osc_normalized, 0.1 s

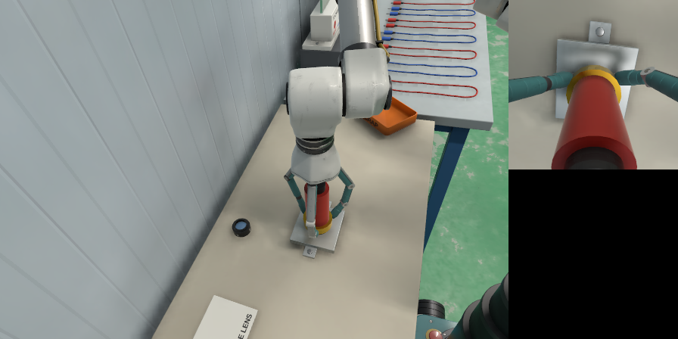R 401 -37 34, 0 0 -100, -89 46 0, 50, tips 0 -30 198, 27 16 199, -27 16 199. Camera 308 371 614, 32 -63 -71, -94 -31 -15

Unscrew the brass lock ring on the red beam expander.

[0.000, 0.000, 0.000, 0.001, 0.004, 0.310, 0.60, 0.000, 0.000, 0.000, 0.000, 0.000, 0.000, 0.000, 0.000, 0.000]
